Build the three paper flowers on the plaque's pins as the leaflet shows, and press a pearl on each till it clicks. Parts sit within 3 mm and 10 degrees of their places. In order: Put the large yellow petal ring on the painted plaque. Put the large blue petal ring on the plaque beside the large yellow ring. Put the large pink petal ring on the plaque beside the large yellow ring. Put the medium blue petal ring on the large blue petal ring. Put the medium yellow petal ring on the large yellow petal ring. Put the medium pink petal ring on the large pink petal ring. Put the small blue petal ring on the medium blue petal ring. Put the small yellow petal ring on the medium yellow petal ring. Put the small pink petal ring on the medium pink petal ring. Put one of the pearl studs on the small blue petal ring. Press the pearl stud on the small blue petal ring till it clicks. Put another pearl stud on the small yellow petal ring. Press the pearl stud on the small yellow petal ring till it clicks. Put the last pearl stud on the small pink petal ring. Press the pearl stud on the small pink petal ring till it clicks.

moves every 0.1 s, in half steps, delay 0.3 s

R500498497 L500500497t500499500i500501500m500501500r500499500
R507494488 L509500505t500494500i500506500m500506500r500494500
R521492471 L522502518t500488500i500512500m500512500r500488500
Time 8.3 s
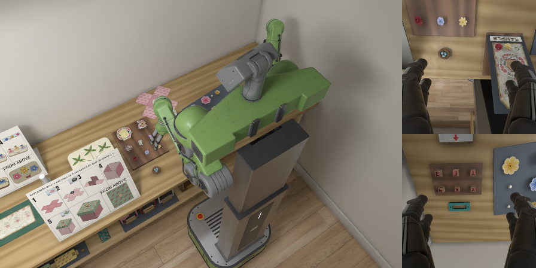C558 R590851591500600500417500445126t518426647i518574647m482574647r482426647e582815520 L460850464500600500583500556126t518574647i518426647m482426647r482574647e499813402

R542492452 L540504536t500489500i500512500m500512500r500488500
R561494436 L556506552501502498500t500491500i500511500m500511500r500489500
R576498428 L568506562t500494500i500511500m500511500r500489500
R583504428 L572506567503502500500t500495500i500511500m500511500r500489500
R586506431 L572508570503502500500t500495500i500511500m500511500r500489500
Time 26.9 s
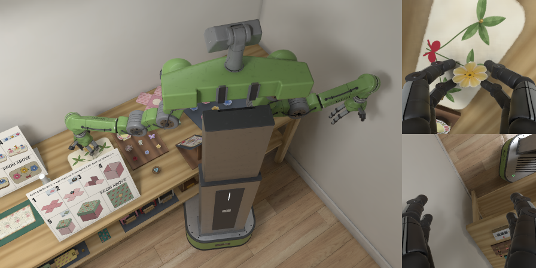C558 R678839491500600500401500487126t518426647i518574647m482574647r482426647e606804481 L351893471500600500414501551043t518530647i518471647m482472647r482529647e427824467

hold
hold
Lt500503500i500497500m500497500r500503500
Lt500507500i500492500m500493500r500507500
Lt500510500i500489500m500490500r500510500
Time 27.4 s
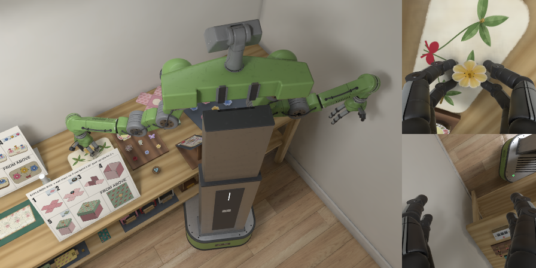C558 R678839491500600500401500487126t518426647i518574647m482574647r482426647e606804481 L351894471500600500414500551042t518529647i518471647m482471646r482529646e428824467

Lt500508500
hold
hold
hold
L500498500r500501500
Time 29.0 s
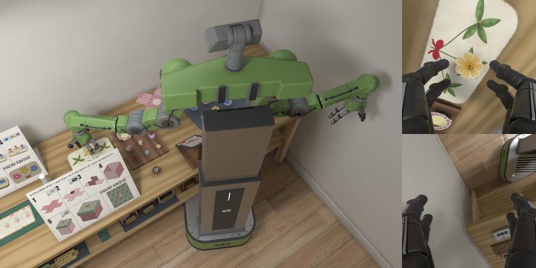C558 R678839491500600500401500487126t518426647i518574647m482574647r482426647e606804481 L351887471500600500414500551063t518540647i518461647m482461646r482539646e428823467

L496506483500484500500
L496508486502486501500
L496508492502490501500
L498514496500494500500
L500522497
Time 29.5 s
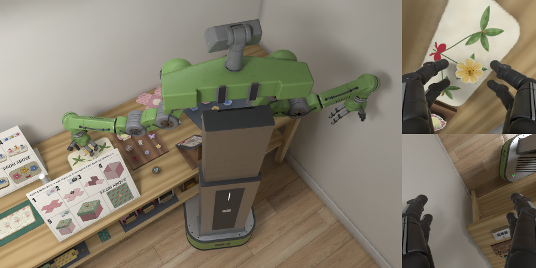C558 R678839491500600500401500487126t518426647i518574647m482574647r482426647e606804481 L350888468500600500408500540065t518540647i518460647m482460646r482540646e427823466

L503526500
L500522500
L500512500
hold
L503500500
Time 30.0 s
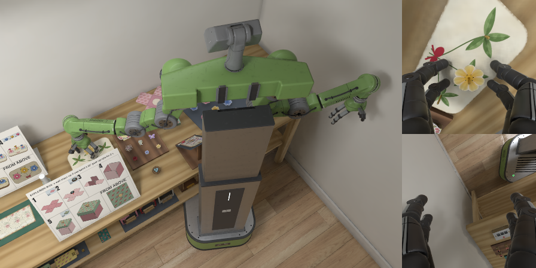C558 R678839491500600500401500487126t518426647i518574647m482574647r482426647e606804481 L349894468500600500407500538065t518540647i518460647m482460646r482540646e426823465

hold
hold
Li500499500
Lt500495500i500504500m500505500r500496500
L501502498t500499500i500502500m500502500r500498500
Lt500499500m500502500r500498500
Lt500499500i500503500m500502500r500498500
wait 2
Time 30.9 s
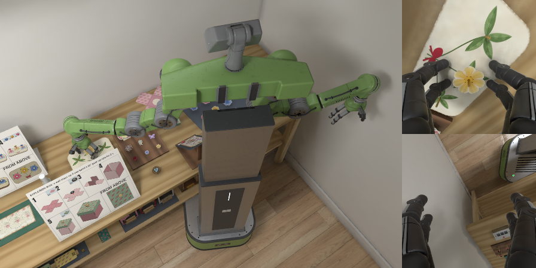C558 R678839491500600500401500487126t518426647i518574647m482574647r482426647e606804481 L350894468500600500407500538062t518539647i518461646m482462646r482539646e426824465

Li500503500r500498500
Lt500499500m500502500r500498500
L500502500500504500500r500498500
L499502502500512500500r500498500
L499502502500518500500t500499500i500502500r500498500
L499502502502520501500i500501500r500499500
L500502500502516501500
hold
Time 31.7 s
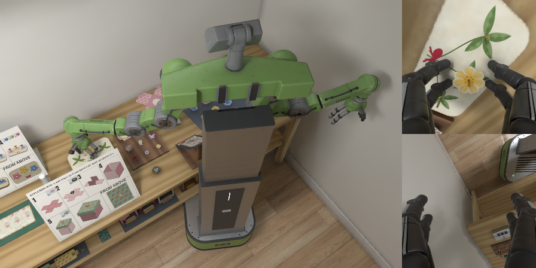C558 R678839491500600500401500487126t518426647i518574647m482574647r482426647e606804481 L349894468500600500410500543057t518536647i518463646m482464646r482536646e426823465

L498502499500502500500r500499501
Li500501501
Li500502501
Lm500501501
L500500500
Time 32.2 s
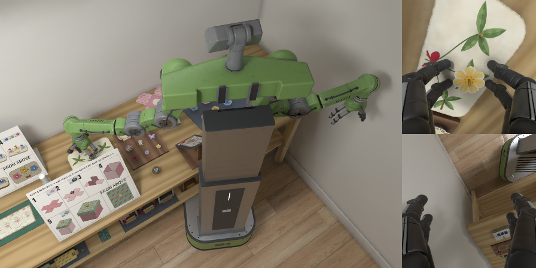C558 R678839491500600500401500487126t518426647i518574647m482574647r482426647e606804481 L349894468500600500414500550056t518536647i518464646m482464646r482536647e425823465

Lr500499500
Lm500501500
hold
L500500500i500501499r500499499
Lm500501499
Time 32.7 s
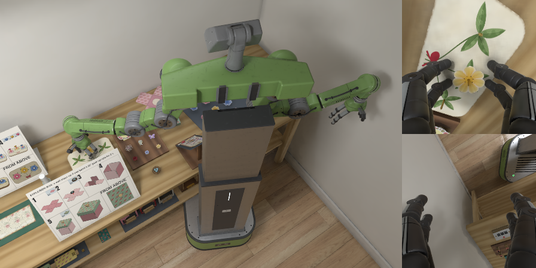C558 R678839491500600500401500487126t518426647i518574647m482574647r482426647e606804481 L349894468500600500414500550055t518536647i518464647m482464647r482536647e425823465

hold
Li500499500
Lt500503500i500496501m500498500r500503500
Lt500505500i500494500m500495500r500505500
Li500494500r500505500
Li500494500
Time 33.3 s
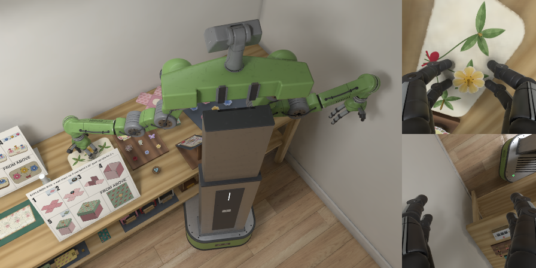C558 R678839491500600500401500487126t518426647i518574647m482574647r482426647e606804481 L349894468500600500414500550055t518536647i518465646m482464646r482536646e425823465

Li500498500m500499500
hold
L501496498
L501486498
L501476498
L501470498
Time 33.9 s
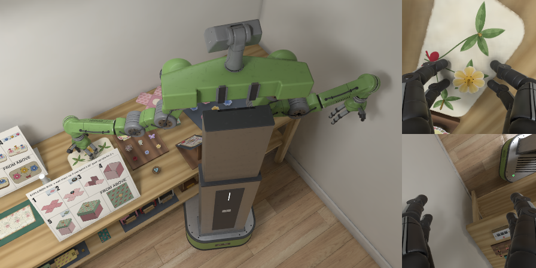C558 R678839491500600500401500487126t518426647i518574647m482574647r482426647e606804481 L349894468500600500414500550066t518541647i518459647m482459646r482541646e426823465

L501472498
hold
hold
hold
L502496501t500499500m500501500r500499500
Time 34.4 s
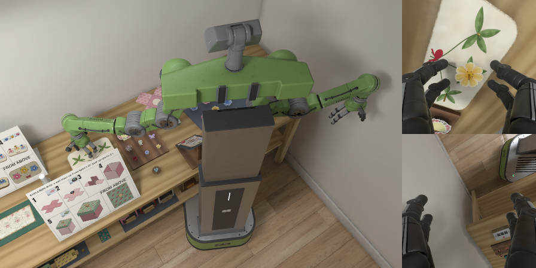C558 R678839491500600500401500487126t518426647i518574647m482574647r482426647e606804481 L349888468500600500414499550066t518541647i518459647m482459646r482541646e426822465

L512482510i500501500
L525468523
L547464544500498500500
L566468565
L577476577
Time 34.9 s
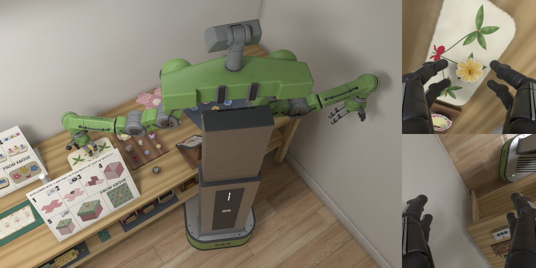C558 R677839491501600500401501487126t518426647i518574647m482574647r482426647e606804481 L351885470500600500414500550065t518540647i518460647m482460646r482540646e429823466

L579480581500498497500
L580486582500496497500
L577488582
L577490582501498498500
L577488582501498498500
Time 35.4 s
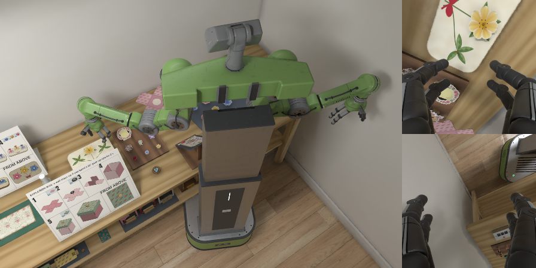C558 R678839491500600500401500487126t518426647i518574647m482574647r482426647e606804481 L370878489499600500412499548064t518540647i518460647m482460646r482540646e445828472

L579490583
L577490582501498498500
L579490581
L580488579501498496500
L581488578501496496500
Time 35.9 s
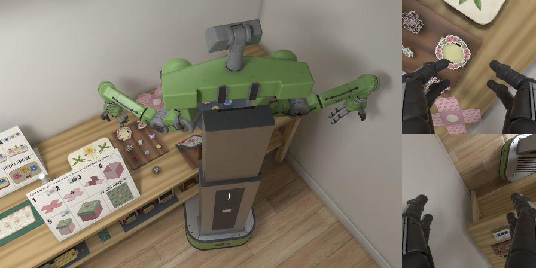C558 R678839491500600500401500487126t518426647i518574647m482574647r482426647e606804481 L391875511499600500412499547064t518540647i518460647m482460646r482540646e457830475

L582486576
L586488571501498498500
L589488568501498498500
L594488562501498498500
L597490555501498498500
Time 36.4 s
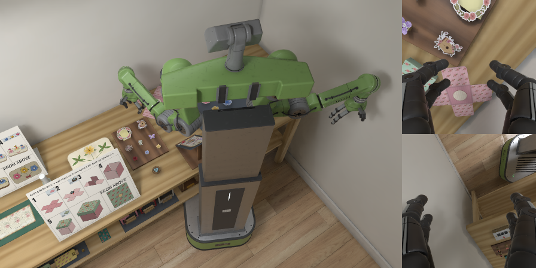C558 R678839491500600500401500487126t518426647i518574647m482574647r482426647e606804481 L413872531499600500411500545064t518540647i518460647m482460646r482540646e464831478

L601492547501498498500e526494500
L603494541501498498500
L607496534
L608500530500498497500
L609504525500496497500
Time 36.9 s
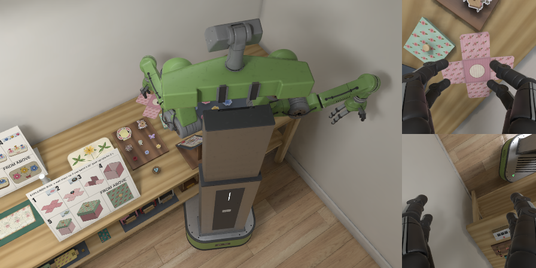C558 R678839491500600500401500487126t518426647i518574647m482574647r482426647e606804481 L439869545499600500410499543064t518540647i518460647m482460646r482540646e471830479

L610506521
L611508517
L612510515503498497500
L612514512
L610514511501498498500
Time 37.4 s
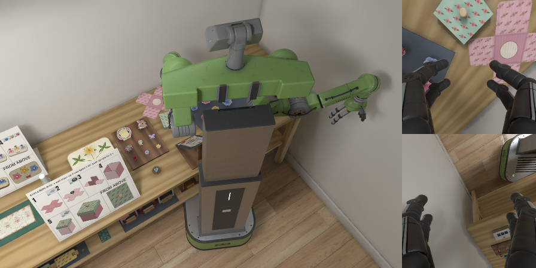C558 R678839491500600500401500487126t518426647i518574647m482574647r482426647e606804481 L468870551499600500409499541064t518540647i518460647m482460646r482540646e476832479

L609516510500498497500
L610520508500498497500
L610522508500498497500
L610524508
L609526507501498498500
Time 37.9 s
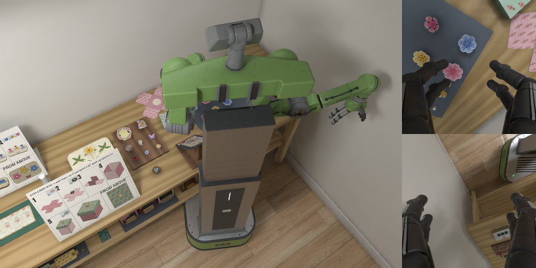C558 R678839491500600500401500487126t518426647i518574647m482574647r482426647e606804481 L497874554499600500408499539064t518540647i518460647m482460646r482540646e482835483

L606528507501496498500
L603534507
L599538506501498496500
L574538504
L547534503
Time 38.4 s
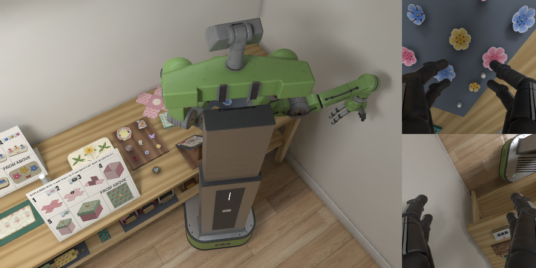C558 R678839491500600500401500487126t518426647i518574647m482574647r482426647e606804481 L525882557498600500407498537064t518540647i518460647m482460646r482540646e492836490

L521520499
L506506499
hold
hold
hold
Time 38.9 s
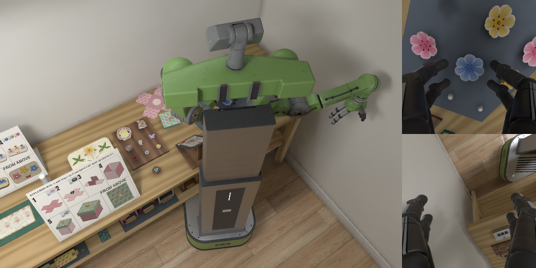C558 R678839491500600500401500487126t518426647i518574647m482574647r482426647e606804481 L537889557500600500407500536064t518540647i518460647m482460646r482540646e496836493

hold
L497500497
hold
hold
hold
L498512499t500495500i500505500m500505500r500495500e502514501
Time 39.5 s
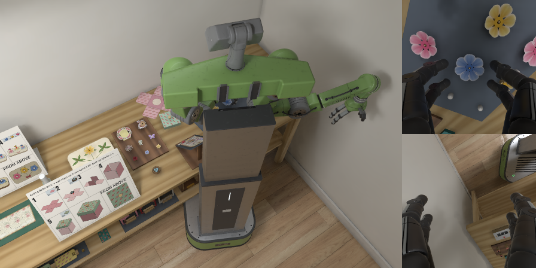C558 R678839491500600500401500487126t518426647i518574647m482574647r482426647e606804481 L537889557500600500407500537064t518540647i518460647m482460646r482540646e496836493

L497524500
L497526500t500499500i500502500m500502500r500498500
L498518499t500499500i500502500m500502500r500498500
L498512496t500499500
Lt500498500i500502500m500502500r500498500
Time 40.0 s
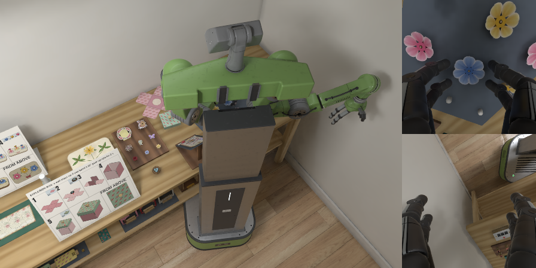C558 R678839491500600500401500486126t518426647i518574647m482574647r482426647e606804481 L537893558500600500407500537056t518536647i518464647m482464646r482536646e496839493

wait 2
Lt500497500i500503500m500503500r500498500
Lt500498500i500502500m500502500
Lr500498500
Lt500497500i500504500m500503500r500496500
Lt500498500i500502500m500502500r500498500
Lt500498500i500502500m500502500r500498500
Lt500498500i500502500m500502500r500498500
hold
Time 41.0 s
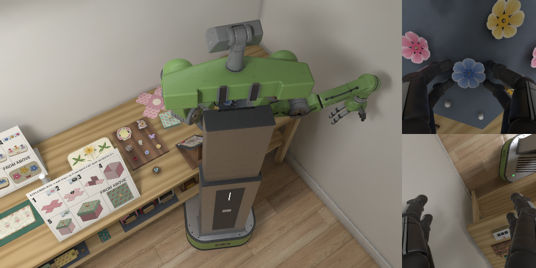C558 R678839491500600500401500487126t518426647i518574647m482574647r482426647e606804481 L537895558500600500407500537048t518532647i518468647m482468647r482532647e496839492

Lm500502500
hold
hold
hold
hold
Lm500500499
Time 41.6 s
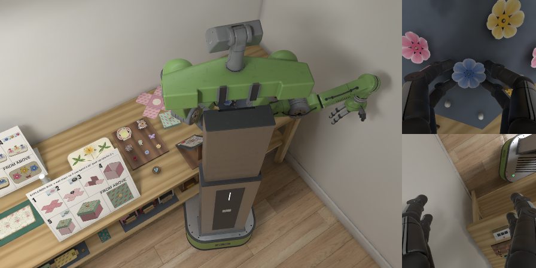C558 R678839491500600500401500487126t518426647i518574647m482574647r482426647e606804481 L537895558500600500407500537045t518530647i518470647m482470647r482530647e496839492

L498498499
L498494499
L498490499m500500501
L500486497m500500501
L500484497
L498482499
L498480499
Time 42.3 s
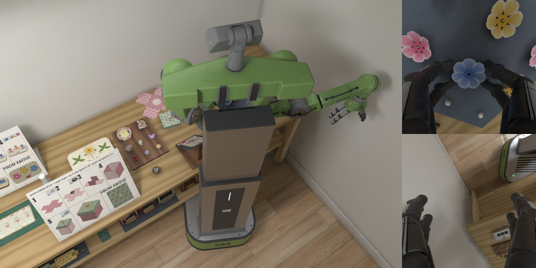C558 R678839491500600500401500487126t518426647i518574647m482574647r482426647e606804481 L537893558500600500407500536045t518530647i518469647m482469647r482530647e496839492

L498486499
hold
hold
L485482496
L468466492
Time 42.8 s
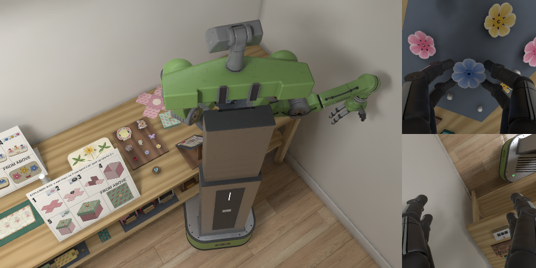C558 R678839491500600500401500487126t518426647i518574647m482574647r482426647e606804481 L537890558500600500407500537045t518530647i518469647m482469647r482530647e496838493

L441460487500502500500
L413464483
L398470483499502502500
L391476485499502502500
L391482488499504502500
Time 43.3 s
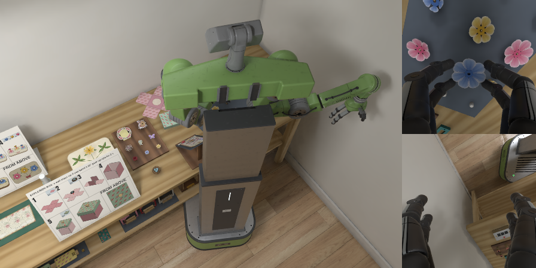C558 R678839491500600500401500487126t518426647i518574647m482574647r482426647e606804481 L526882556501600500407500537045t518530647i518469647m482469647r482530647e491839489

L390484489
L388488491500502503500
L387490492500502503500
L387492495
L387494495499504502500
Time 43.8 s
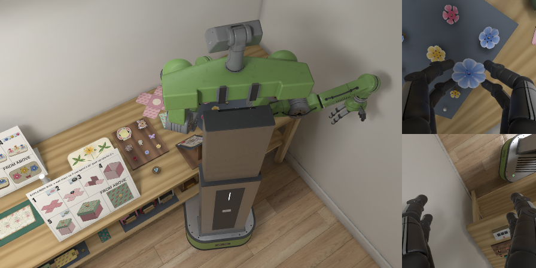C558 R678839491500600500401500487126t518426647i518574647m482574647r482426647e606804481 L497877553501600500408500539045t518530647i518469647m482469647r482530647e482839481

L386496494
L386498491
L387498489500502503500
L388498485500504503500
L389500478
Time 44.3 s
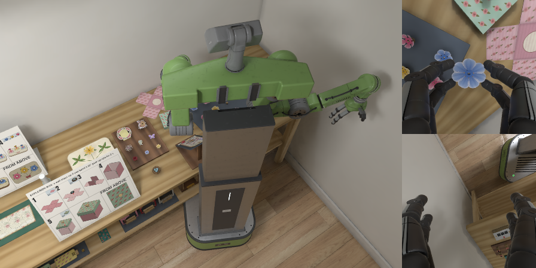C558 R678839491500600500401500487126t518426647i518574647m482574647r482426647e607804481 L468876552501600500409501541045t518530647i518469647m482469647r482530647e476837479

L391502469500502503500
L394502459500504503500
L397502451
L402504442499502502500
L407504436499502502500
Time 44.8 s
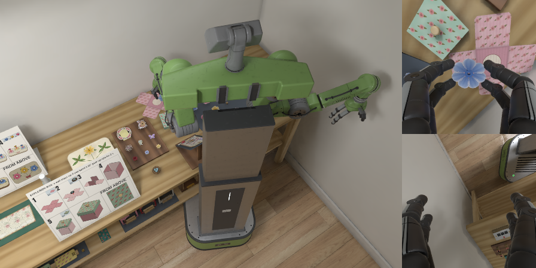C558 R678839491500600500401500487126t518426647i518574647m482574647r482426647e607804481 L440876546500600500410500544045t518530647i518469647m482469647r482530647e471836479

L410504430499504502500
L412504427
L416504423499502502500
L420504421499502502500
L421506419499502502500
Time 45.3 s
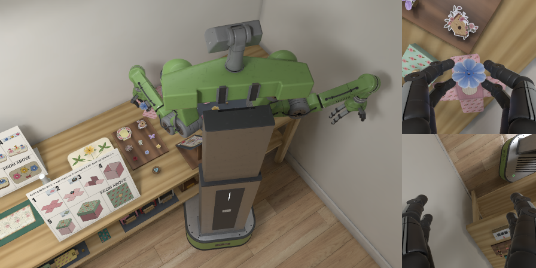C558 R678839491500600500401500487126t518426647i518574647m482574647r482426647e607804481 L416877529501600500411500546045t518530647i518469647m482469647r482530647e467834476

L423506418499504502500
L424506416
L424506416
L425508415499502502500
L427510416
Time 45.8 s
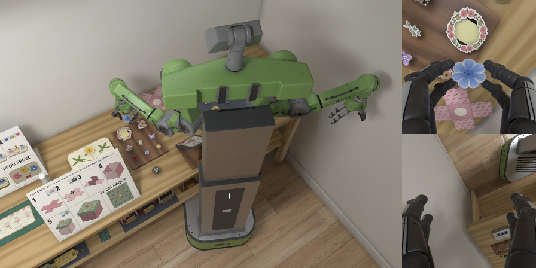C558 R678839491500600500401500487126t518426647i518574647m482574647r482426647e607804481 L396878509501600500412500548045t518530647i518469647m482469647r482530647e461833473

L430514416499504502500
L433516421
L447518438
L465520458
L484514479500502503500
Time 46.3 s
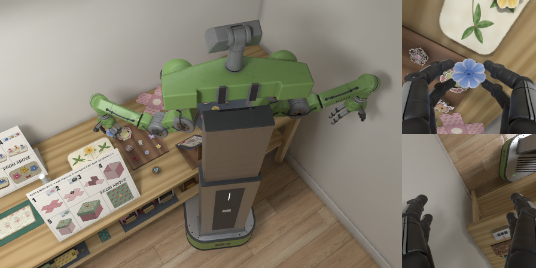C558 R678839491500600500401500487126t518426647i518574647m482574647r482426647e607804481 L377881487501600500414501550045t518530647i518469647m482469647r482530647e450832470

hold
hold
hold
hold
hold
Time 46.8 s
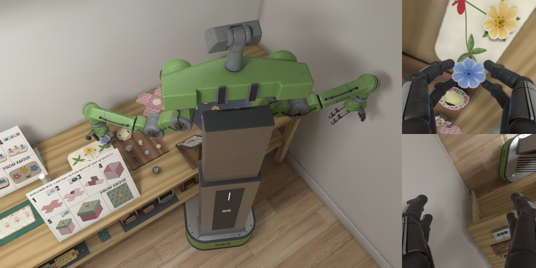C558 R678839491500600500401500487126t518426647i518574647m482574647r482426647e606804481 L372884482500600500414500551045t518530647i518469647m482469647r482530647e447832469

hold
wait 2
L493504486
L488510474
L485514472
L487518479
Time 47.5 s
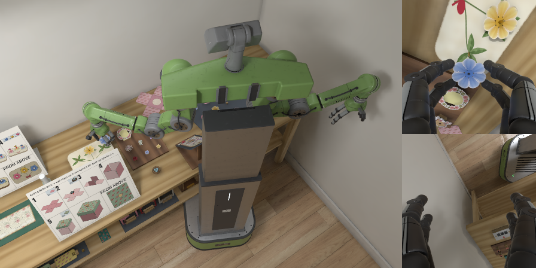C558 R678839491500600500401500487126t518426647i518574647m482574647r482426647e606804481 L372884481500600500414499551045t518530647i518469647m482469647r482530647e447832469

L493514489
L498508496
L500504500
L500504500
L500502500
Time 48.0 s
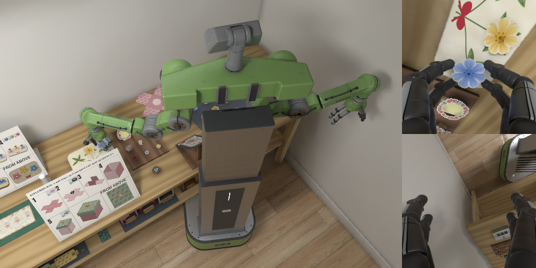C558 R678839491500600500401500487126t518426647i518574647m482574647r482426647e607804481 L369888477500600500414500551045t518530647i518469647m482469647r482530647e445832468

L501504498
hold
hold
hold
L500502500
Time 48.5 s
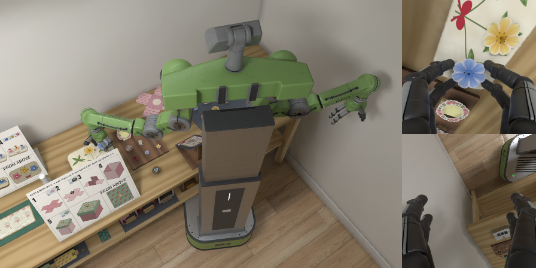C558 R678839491500600500401500487126t518426647i518574647m482574647r482426647e607804481 L369889477500600500414500551045t518530647i518469647m482469647r482530647e445832468

L500506500
L500512500
L500516500
L501520498
L501518498
L501512498
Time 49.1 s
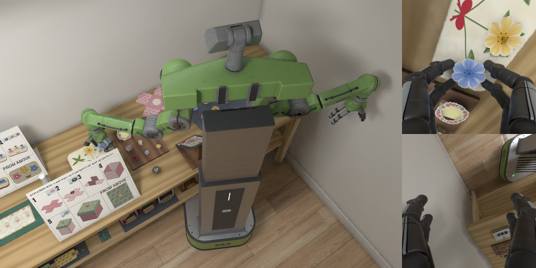C558 R678839491500600500401500487126t518426647i518574647m482574647r482426647e607804481 L369892477500600500414500551045t518530647i518469647m482469647r482530647e445833468

hold
L500502500
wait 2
Lt500499500i500501500
Lt500501500i500499500r500501500
Lt500502500m500499500r500502500
